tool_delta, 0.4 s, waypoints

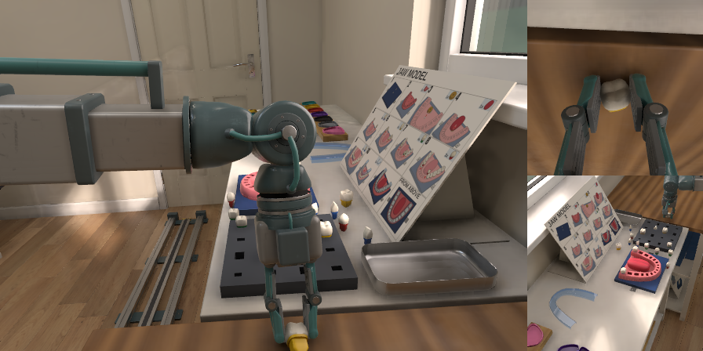R 17 317 321, 2 97 -26, 99 1 11, 25. Base. Camera 338, -2 36 93, 100 6 0

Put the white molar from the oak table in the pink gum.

R499500494500500500475
